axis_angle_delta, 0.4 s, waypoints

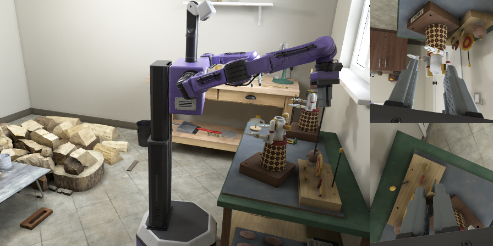R 610 -428 447, 10 -26 -96, -93 -37 0, 12. L 426 217 378, 7 -77 -63, 99 -3 15, 36. Base. Camera 193 -1574 750, -10 93 -34, 99 11 3

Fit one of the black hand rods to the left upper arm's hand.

right position: -12.0 6.0 5.3; rotation: -0.01 0.04 -1.00 39.2; gripper: 0.0
left position: 0.0 0.1 0.0; rotation: 0.15 -0.41 0.90 0.1
base: 0.0 0.0 0.0
